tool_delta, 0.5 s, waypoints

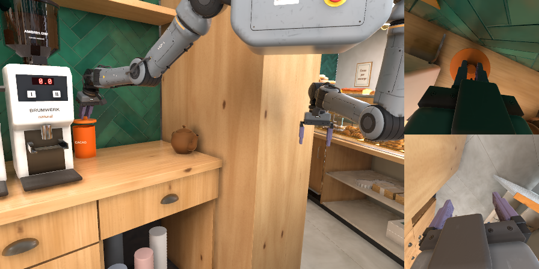R 472 214 1029, 0 100 0, 96 0 -29, 94. L -569 143 1220, -40 87 30, 59 0 81, 22. Base. Camera 346, 0 18 98, 100 -2 0

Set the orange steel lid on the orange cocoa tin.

R500500500 L495497519500500500478 B500500500
